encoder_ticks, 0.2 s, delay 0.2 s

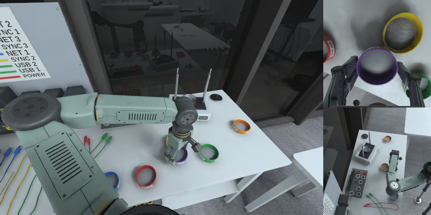R joints -42 104 91 136 81 80 55, 526 -149 817, 0 0 -100, 53 -85 0, 81. Torso joints 618. Base. Head -12 42. Camera 238 -17 1355, 73 -15 -67, -21 -98 0
1571,3228,3081,3594,2969,2954,2675,81,618,0,0,2048,1911,2525

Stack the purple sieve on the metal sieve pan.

1607,3249,3036,3498,2908,2992,2723,75,618,0,0,2048,1912,2525
